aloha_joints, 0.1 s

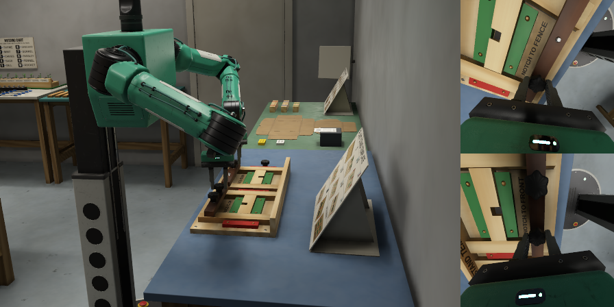R joints 68 21 -108 123 -121 81 9, 331 -21 82, 0 0 -100, -99 -16 0, 34. L joints 62 62 -104 134 53 -74 4, 333 254 82, 0 0 -100, -97 -25 0, 34. Torso joints 797. Base. Camera 678 -1617 681, -18 94 -29, 98 18 -3
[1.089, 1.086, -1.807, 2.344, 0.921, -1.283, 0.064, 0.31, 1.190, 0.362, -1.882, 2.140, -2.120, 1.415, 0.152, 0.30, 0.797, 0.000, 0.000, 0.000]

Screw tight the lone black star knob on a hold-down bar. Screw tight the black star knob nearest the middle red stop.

[1.160, 1.075, -1.889, 2.342, 0.927, -1.251, -0.446, 0.20, 1.098, 0.392, -1.794, 2.148, -2.170, 1.491, 0.635, 0.20, 0.797, 0.000, 0.000, 0.000]
